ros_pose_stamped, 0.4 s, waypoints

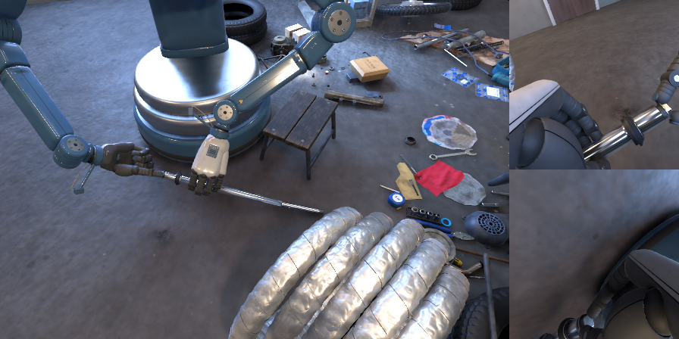R 447 -172 162, 23 93 -28, -72 -3 -70, 2, tips 21 49 175, 23 83 177, 9 62 95, -14 58 85, -30 57 77. L 485 -47 125, -3 -35 -93, -96 26 -7, 21, tips 21 -45 176, 29 -87 177, 6 -87 178, -18 -87 173, -40 -86 155. Camera 1190 78 1002, -64 8 -77, 15 99 -3
right_pose: {position: {x: 0.4474, y: -0.1716, z: 0.1619}, orientation: {x: -0.701, y: 0.385, z: 0.153, w: 0.581}}
right_gripper: {position: 0.0019}
right_thumb: {thumb_x: 0.0214, thumb_y: 0.0492, thumb_z: 0.1751}
right_index: {index_x: 0.0225, index_y: 0.0833, index_z: 0.1765}
right_middle: {middle_x: 0.0094, middle_y: 0.0616, middle_z: 0.0953}
right_ring: {ring_x: -0.0138, ring_y: 0.0578, ring_z: 0.0845}
right_little: {little_x: -0.0301, little_y: 0.0572, little_z: 0.0766}
left_pose: {position: {x: 0.4852, y: -0.0470, z: 0.1248}, orientation: {x: 0.591, y: -0.786, z: 0.135, w: 0.121}}
left_gripper: {position: 0.0210}
left_thumb: {thumb_x: 0.0213, thumb_y: -0.0446, thumb_z: 0.1759}
left_index: {index_x: 0.0293, index_y: -0.0870, index_z: 0.1774}
left_middle: {middle_x: 0.0057, middle_y: -0.0868, middle_z: 0.1777}
left_ring: {ring_x: -0.0177, ring_y: -0.0871, ring_z: 0.1725}
left_little: {little_x: -0.0396, little_y: -0.0855, little_z: 0.1553}

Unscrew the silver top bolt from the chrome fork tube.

right_pose: {position: {x: 0.4472, y: -0.1698, z: 0.1604}, orientation: {x: -0.770, y: 0.230, z: 0.013, w: 0.596}}
right_gripper: {position: 0.0000}
right_thumb: {thumb_x: 0.0225, thumb_y: 0.0536, thumb_z: 0.1744}
right_index: {index_x: 0.0231, index_y: 0.0806, index_z: 0.1756}
right_middle: {middle_x: 0.0095, middle_y: 0.0626, middle_z: 0.0897}
right_ring: {ring_x: -0.0138, ring_y: 0.0588, ring_z: 0.0805}
right_little: {little_x: -0.0303, little_y: 0.0587, little_z: 0.0725}
left_pose: {position: {x: 0.4847, y: -0.0485, z: 0.1278}, orientation: {x: 0.593, y: -0.784, z: 0.135, w: 0.121}}
left_gripper: {position: 0.0059}
left_thumb: {thumb_x: 0.0258, thumb_y: -0.0696, thumb_z: 0.1679}
left_index: {index_x: 0.0290, index_y: -0.0742, index_z: 0.1728}
left_middle: {middle_x: 0.0056, middle_y: -0.0798, middle_z: 0.1748}
left_ring: {ring_x: -0.0169, ring_y: -0.0828, ring_z: 0.1711}
left_little: {little_x: -0.0384, little_y: -0.0849, little_z: 0.1544}
